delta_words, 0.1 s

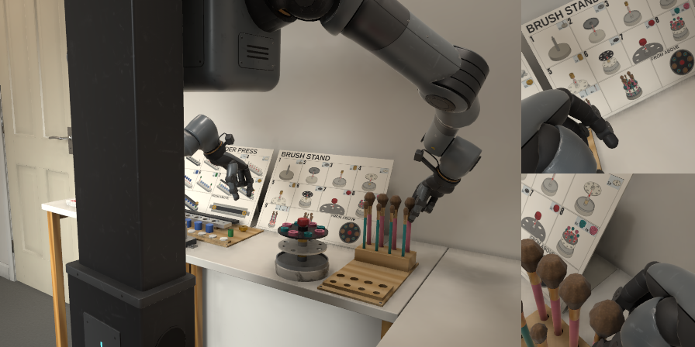R 413 305 1144, -40 92 3, 24 7 97, 1, tips 17 34 124, 24 58 126, 6 44 75, -13 40 67. L -52 274 1247, 20 97 -16, -54 -2 -84, 20, tips 17 -21 123, 26 -71 124, 6 -44 75, -13 -40 67. Base. Camera 1250, 0 17 99, 100 -1 0

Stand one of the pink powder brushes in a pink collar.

R right 0 close 1t501509497i499491496m500500497r500500498 L right 0t500501500i500501500m500500499r500500500 B500500500
